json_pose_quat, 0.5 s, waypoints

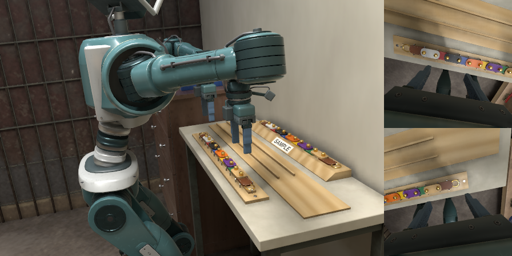R 309 -179 944, 0 0 -100, 0 -100 0, 80. L 311 165 944, 0 -1 -100, -1 -100 1, 79. Base. Camera -9 -1038 1283, 20 94 -29, 97 -23 -9
{"right": {"position": [0.309, -0.179, 0.944], "rotation": [0.001, -1.000, 0.000, 0.000], "gripper": 0.080}, "left": {"position": [0.311, 0.165, 0.944], "rotation": [0.007, 1.000, -0.003, 0.001], "gripper": 0.079}, "base": [0.000, 0.000, 0.000]}

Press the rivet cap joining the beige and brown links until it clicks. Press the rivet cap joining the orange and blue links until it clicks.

{"done": true}
